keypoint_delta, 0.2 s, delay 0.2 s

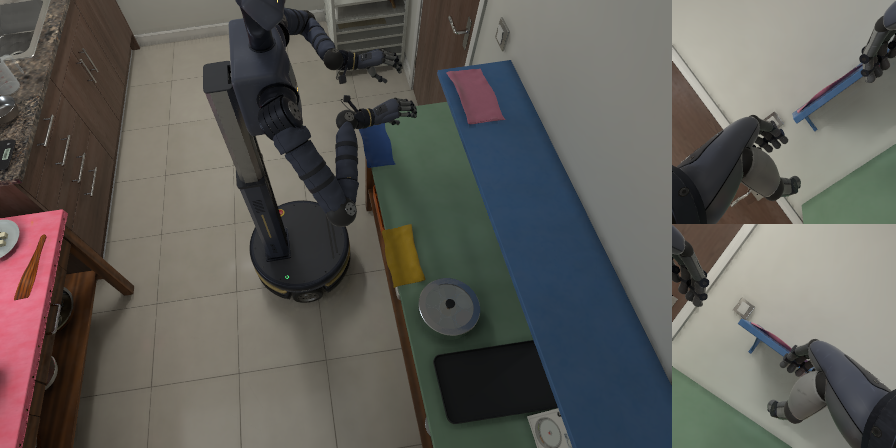R 167 1187 1121, 66 72 22, 69 -69 20, 53, tips 14 13 125, 21 81 126, 4 81 126, -13 81 121, -28 84 109. L 136 1187 1323, 69 72 -1, -72 69 -1, 53, tips 15 -13 124, 21 -81 125, 4 -81 125, -13 -81 122, -28 -83 110. Base. Camera 2378, -5 86 50, 100 6 0

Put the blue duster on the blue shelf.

R467563537511497502511484503t500500500i500499500m500500500r500499500l500500500 L467563537511496501511483500t500500500i500500500m500500500r500500500l500500500 B500500500
